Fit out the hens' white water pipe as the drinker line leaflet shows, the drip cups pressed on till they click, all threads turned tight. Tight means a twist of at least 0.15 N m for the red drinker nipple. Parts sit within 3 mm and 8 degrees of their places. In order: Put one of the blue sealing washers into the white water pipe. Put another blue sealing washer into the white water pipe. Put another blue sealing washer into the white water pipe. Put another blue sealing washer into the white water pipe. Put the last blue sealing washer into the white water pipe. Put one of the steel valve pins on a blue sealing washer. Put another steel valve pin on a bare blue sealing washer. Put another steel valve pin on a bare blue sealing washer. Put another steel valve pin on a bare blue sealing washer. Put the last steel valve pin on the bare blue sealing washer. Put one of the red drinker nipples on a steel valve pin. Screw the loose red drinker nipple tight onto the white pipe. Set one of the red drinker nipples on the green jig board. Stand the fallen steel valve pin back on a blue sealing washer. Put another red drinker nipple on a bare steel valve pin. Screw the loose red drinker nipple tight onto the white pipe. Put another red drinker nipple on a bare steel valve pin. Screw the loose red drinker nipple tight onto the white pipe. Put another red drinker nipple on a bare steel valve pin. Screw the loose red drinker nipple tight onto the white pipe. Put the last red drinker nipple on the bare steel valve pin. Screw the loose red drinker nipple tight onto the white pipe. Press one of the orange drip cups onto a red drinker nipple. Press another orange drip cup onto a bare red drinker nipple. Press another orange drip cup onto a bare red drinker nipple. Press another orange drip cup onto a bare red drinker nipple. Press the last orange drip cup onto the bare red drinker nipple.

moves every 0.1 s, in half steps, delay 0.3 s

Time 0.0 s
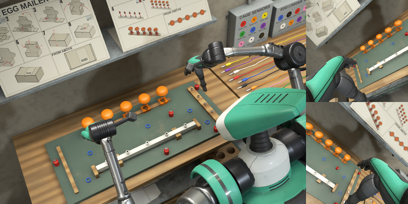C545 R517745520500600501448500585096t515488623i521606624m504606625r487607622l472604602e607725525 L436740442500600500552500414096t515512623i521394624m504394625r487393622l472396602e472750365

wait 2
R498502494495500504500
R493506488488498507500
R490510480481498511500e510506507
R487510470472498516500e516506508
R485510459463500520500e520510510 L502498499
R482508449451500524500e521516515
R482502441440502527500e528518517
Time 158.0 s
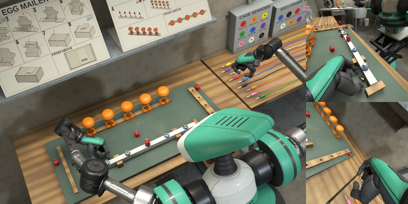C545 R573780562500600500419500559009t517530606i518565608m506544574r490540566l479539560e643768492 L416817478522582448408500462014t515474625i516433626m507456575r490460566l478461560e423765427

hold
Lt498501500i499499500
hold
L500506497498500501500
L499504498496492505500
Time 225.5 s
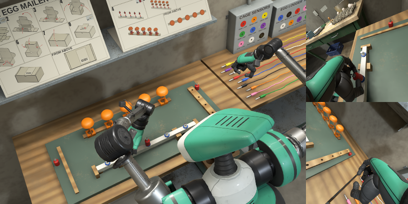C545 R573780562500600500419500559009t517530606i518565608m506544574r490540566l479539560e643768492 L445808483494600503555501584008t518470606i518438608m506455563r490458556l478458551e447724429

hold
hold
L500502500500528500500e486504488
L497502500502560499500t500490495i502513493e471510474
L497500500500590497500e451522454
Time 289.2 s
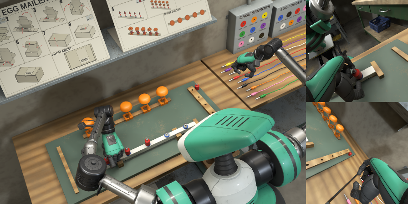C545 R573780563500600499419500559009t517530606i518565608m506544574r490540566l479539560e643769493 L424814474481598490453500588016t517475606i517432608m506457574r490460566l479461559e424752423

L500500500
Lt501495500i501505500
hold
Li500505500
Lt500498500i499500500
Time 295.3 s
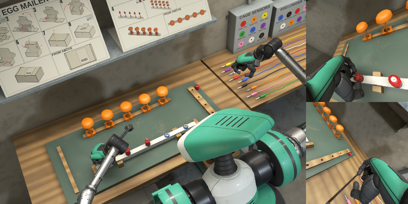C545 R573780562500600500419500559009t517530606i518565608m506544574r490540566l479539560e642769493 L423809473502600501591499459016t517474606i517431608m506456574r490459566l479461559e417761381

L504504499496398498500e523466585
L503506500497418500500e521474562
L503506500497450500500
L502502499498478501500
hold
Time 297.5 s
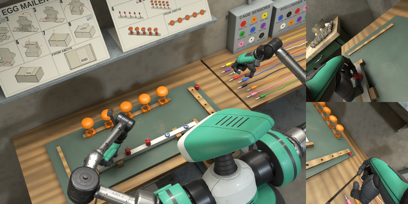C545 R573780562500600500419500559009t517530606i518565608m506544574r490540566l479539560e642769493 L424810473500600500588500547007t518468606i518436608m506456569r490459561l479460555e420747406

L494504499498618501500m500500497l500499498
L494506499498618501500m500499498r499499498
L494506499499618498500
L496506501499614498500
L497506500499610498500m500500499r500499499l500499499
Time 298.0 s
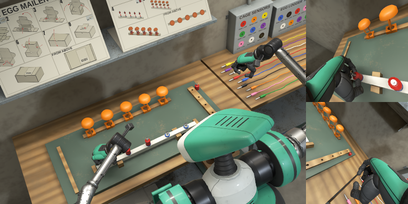C545 R573780562500600499419500559009t517530606i518565608m506544574r490540566l479539560e642769493 L424809473500600499585499448007t518468606i518436608m506456565r491459557l479460552e417762379

L498508501499608498500
L498508501499608498500
L500506500499610498500
L500506500499614498500e481466559
L501506502498618497500
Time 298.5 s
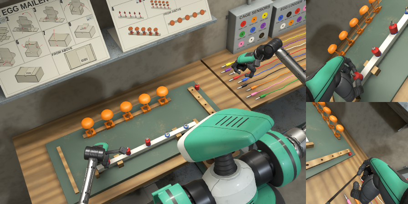C545 R573780562500600500419500559009t517530606i518565608m506544574r490540566l479539560e642769493 L423809473499600499503499400007t519468606i518436608m506455563r490457556l478459551e420772366

Re502500499 L501506502498618497500e484452596
L501504502499618498500
L501504502497618500500
L504504502497618500500e503474612
L504504502497620500500
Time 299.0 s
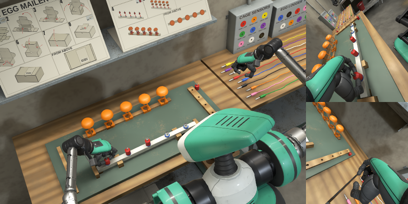C545 R573780562500600500419500559009t517530606i518565608m506544574r490540566l479539560e643769493 L423809474499600501418500443007t519468606i518436608m506455562r490457556l478458551e417763381

L504504499497612500500e517478590
L503502498497594500500
L500502497496566501500
L499502496497534500500t494475483i506527480
L498504497498512501500
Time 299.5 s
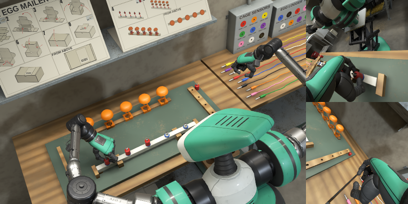C545 R573780563500600500419500559009t517530606i518565608m506544574r490540566l479539560e642769493 L424810475500600502409500540007t524468606i518436608m506455562r490457556l478458551e418757407

hold
hold
R486506511500504500500t500495500i499504500 Lt495485491i504517490
R468516524500508500500 Lt499499499i500502499
R447526542500516500500 Lt500501500i499499500
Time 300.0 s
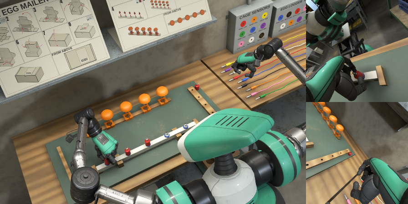C545 R573780562500600500419500559009t517530606i518565608m506544574r490540566l479539560e642769493 L424809475500600501424499565006t527467607i517436608m506455562r490457556l478458551e419756413

R430534554500522500500 Lt501501500i494498500
R424540562500526500500e449500548 Lt501502500i498498500
R422542563500528500500 Lt501503500i499497500
R424540562502530499500 Lt497507501i499495499m500501504r500502502l500501501
R424544562502530499500 L502496499t493506501m500502507r500502506l501502505
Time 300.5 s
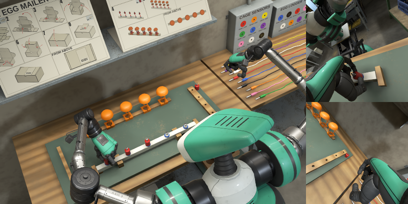C545 R563785570500600499426500567016t517525606i517569608m506544574r490540566l479539560e636770500 L424810474500600501424500565008t527468607i518435609m506455562r490457556l478458551e419756413

R424544562501528502500 L500480497t492504500i500498499m500502508r500501505l500501504
R428544558501524502500 L499460498t493501499m500500506r500501503l501501506e503484500
R446540545503518500500 L492442499500490500500i500501500m500499505r500500505e505480496
R466532528502512499500 L485438496500474500500l501501504e503480490
R485520514 L476448495500448500500l500500502e498486474
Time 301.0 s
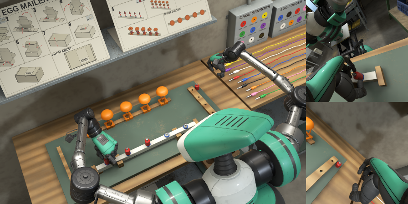C545 R543796586500600499445501583016t517525606i517569608m506544574r490540566l479539560e619771512 L424809474500600500425500566017t521475607i517429608m506457569r490459560l478460554e419756413

L472460493500424500500r500500502
L470468493502410499500
R500500497 L472474493502408499500
L474476495500408500500e492506429
L474478495500408500500e496508424
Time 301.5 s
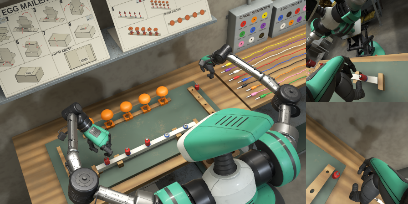C545 R535803593500600499452501588016t517525606i517569608m506544574r490540566l479539560e609773516 L419795474499600500407499537017t518475606i517430608m506456574r490460565l479461559e419752408

L474478495500408500500e497520422
L474478495500408500500t499500500e498530427
L474476495501408502500
R500498500 L474476495501408502500
L471476494502408499500
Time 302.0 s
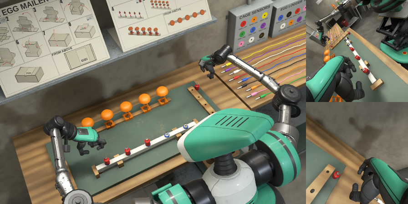C545 R535803592500600499452501588016t517525606i517569608m506544574r490540566l479539560e609773516 L412789472500600500410500457017t518475606i517430608m506456574r490460566l479461559e417755389

L469476495502410499500
L469476495500416500500
L472476496500428500500
L482484496500454500500
hold
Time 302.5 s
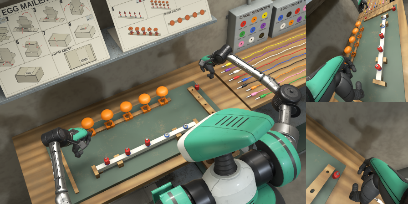C545 R535803592500600499452501588016t517525606i517569608m506544574r490540566l479539560e609773516 L405783471500600500469500405017t517475606i517430608m506456574r490460566l479461559e418762374

hold
hold
hold
R487506492
R468516484
R449534475
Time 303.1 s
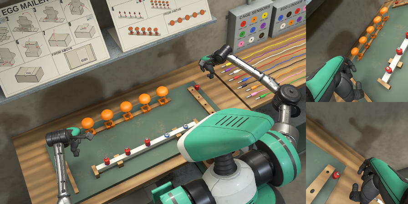C545 R535803592500600499452501588016t517525606i517569608m506544574r490540566l479539560e609773516 L401780471500600500504500400017t517475606i517430608m506456574r490460566l479461559e419763372

R443548473
R460562480e490516503
R484564492e500516500
R499548498
R502528499
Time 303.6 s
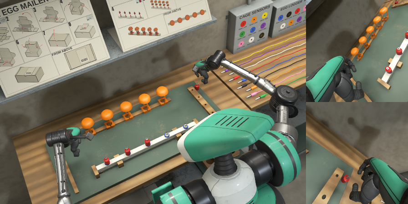C545 R526809588500600499452501588016t517525606i517569608m506544574r490540566l479539560e606775517 L401780471500600500503500400017t517475606i517430608m506456574r490460566l479461559e419763372

R500510500
hold
hold
hold
Rt500503500i500497500
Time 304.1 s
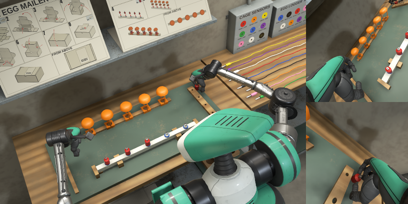C545 R524820587500600500452500588016t517525606i517569608m506544574r490540566l479539560e606778517 L401780471500600500503500400017t517475606i517430608m506456574r490460566l479461559e419764372

Rt500505500i500495500
hold
Ri500495500
Rt500502500i501495500
Rt500498500i500499499
Rt500502499i500497498m500500498r500500498l500501498
Rt501506497i501494496m500500497r500500497l500500497
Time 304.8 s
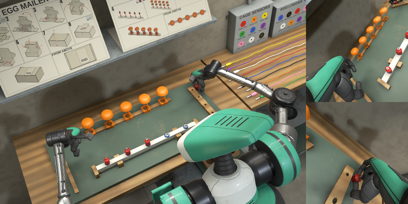C545 R524820587500600500452500588010t517529606i518564608m506544574r490540566l479539560e606778517 L401780471500600500503500400017t517475606i517430608m506456574r490460566l479461559e419764372

R502496499t501507497m500500497
R500480497t501508497i501492497m500500497r500500497l501500497
R496460491m500500497r500500497
R483446463i502491497m500500497l501501498
R470442433t501508497i502490496m500500497r500500497l500500498
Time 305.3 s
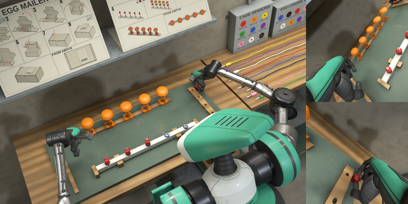C545 R524820587500600500452500588008t518530606i518562607m507544571r490540563l479539557e606778517 L401780471500600500503500400017t517475606i517430608m506456574r490460566l479461559e419764372

R462454411m500500497l500500498
R456470401t500508496m500500497r500501497l500500498e504484499
R454484395m500500497l500501498
R454490395
R454490395m500501498r499501498l500501499
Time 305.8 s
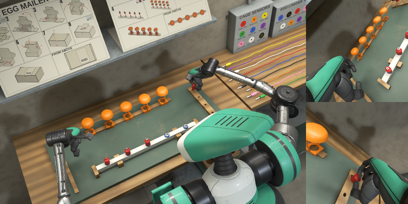C545 R519808575500600500452500588008t518530606i518562608m507544566r491540559l479540554e607775517 L401780471500600500503500400017t517475606i517430608m506456574r490460566l479461559e419764372

R453490393
R453488393
R453490396r500502499l500501499e457486509
R453490396499500498500
R453490396
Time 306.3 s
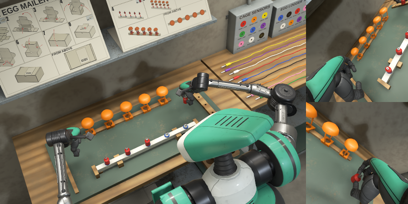C545 R507805548499600500453499588008t518531606i518562608m507545563r490542557l479541552e604773518 L401780471500600500503500400017t517475606i517430608m506456574r490460566l479461559e419764372

R454490395
R456494401
R467502422
R476510448e462494499
R488508474
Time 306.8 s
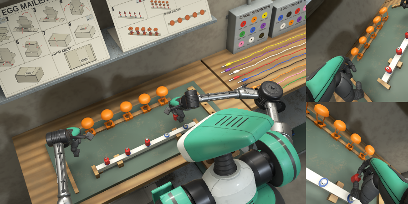C545 R495802521500600500453499588008t518531606i518562608m507545563r490543556l478542551e590770520 L401780471500600500503500400017t517475606i517430608m506456574r490460566l479461559e419764372

hold
hold
hold
R496498498500460500500
R492496493500422500500
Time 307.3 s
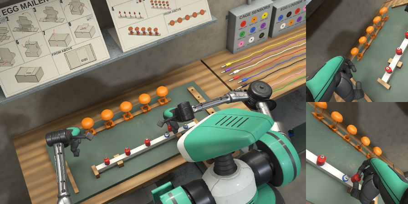C545 R490803509500600500453500588008t518531606i518562608m507545563r490543556l478542551e581769520 L401780471500600500503500400017t517475606i517430608m506456574r490460566l479461559e419763372

R492496493500402500500
R494496495500402503500e550518497
R492496496500402503500
R492494496500400503500
R492494496500400503500
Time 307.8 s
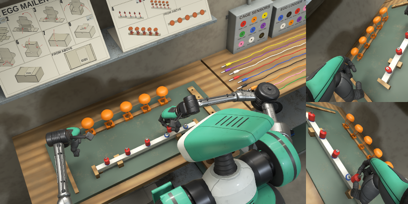C545 R489803507501600500415501553008t518531606i518562608m507545563r490543556l478542551e589772520 L401780471500600500503500400017t517475606i517430608m506456574r490460566l479461559e419764372

R492496496500400503500
R492498496501402502500
R491498494501402502500e437512499
R491498494501402502500e426504498
R491496494501402502500e415498493
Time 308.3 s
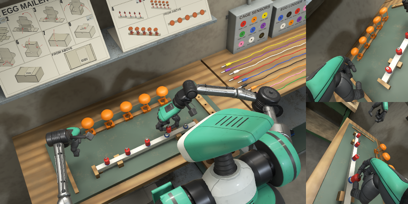C545 R487802506500600500405500468008t518531606i518562608m507545563r490543556l478542551e590778520 L401780471500600500503500400017t517475606i517430608m506456574r490460566l479461559e419764372

R492498493500402500500e408494486
R492498493500402500500e403486480
R492500493501400502500e405472473
R490500493501402502500e413450470
R490498493501406502500e422434466
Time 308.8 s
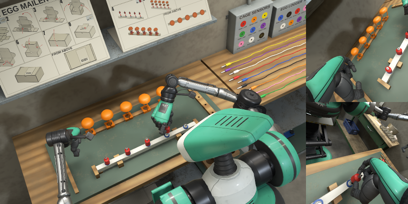C545 R485802505500600499463500407008t518531606i518562608m507545563r490543556l478542551e571779518 L401780471500600500503500400017t517475606i517430608m506456574r490460566l479461559e419764372

R490502493503412500500e430422460
R492504493503420500500e441410454
R494508495501428502500e452412449
R496506498501452502500e469442461
R498504501501478502500
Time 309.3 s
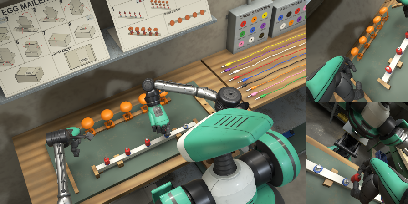C545 R482802503500600500544499410008t518531606i518562608m507545563r490543556l478542551e549766510 L401780471500600500503500400017t517475606i517430608m506456574r490460566l479461559e419764372

R501502502
hold
hold
R504502502505500494500e493490490
R512506509511500484500e482474476
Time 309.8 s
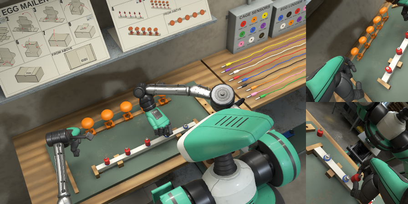C545 R482803503500600500568500426008t518531606i518562608m507545563r490543556l478542551e542754503 L401780471500600500503500400017t517475606i517430608m506456574r490460566l479461559e419764372

R513508510512500483500e480472473
R509510508510500487500e485484479
R504514505510500490500e484496485
R501514502510500490500e484500485
R502512499507500492500
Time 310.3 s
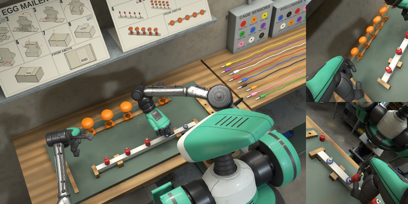C545 R484805505509599507568499426008t518531606i518562608m507545563r490543556l478542551e540750499 L401780471500600500503500400017t517475606i517430608m506456574r490460566l479461559e419764372

R500506497
hold
hold
R503504500
R503508500498500504500
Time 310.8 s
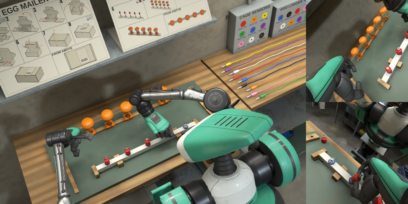C545 R484807505515598512568499426008t518531606i518562608m507545563r490543556l478542551e537750496 L401780471500600500503500400017t517475606i517430608m506456574r490460566l479461559e419764372

R504506502490500513500e526510528
R504500505483500518500
R504500505485502516500e530516530
R503504500492500509500
R502504499e508514511
